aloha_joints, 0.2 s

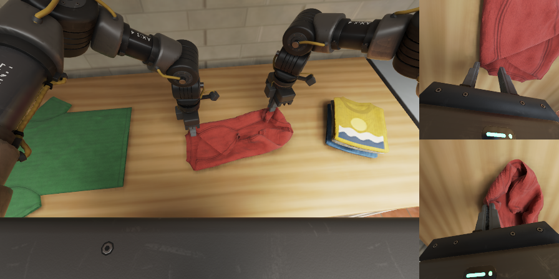R joints 89 24 -109 81 -70 3 44, 578 -228 73, 0 0 -100, -97 -22 0, 3. L joints 96 1 -129 89 -51 7 -82, 509 63 42, -1 0 -100, -99 -17 1, 41. Torso joints 765. Base. Head 0 60. Camera 117 0 643, 50 0 -87, 0 -100 0
[1.668, 0.018, -2.246, 1.550, -0.897, 0.115, -1.434, 0.38, 1.558, 0.427, -1.911, 1.405, -1.227, 0.047, 0.764, 0.03, 0.765, 0.000, 0.000, 0.000, 0.000, 1.052]

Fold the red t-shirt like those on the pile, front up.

[1.661, 0.018, -2.243, 1.546, -0.900, 0.102, -1.489, 0.38, 1.559, 0.425, -1.909, 1.404, -1.230, 0.048, 0.772, 0.03, 0.763, 0.000, 0.000, 0.000, -0.003, 1.051]
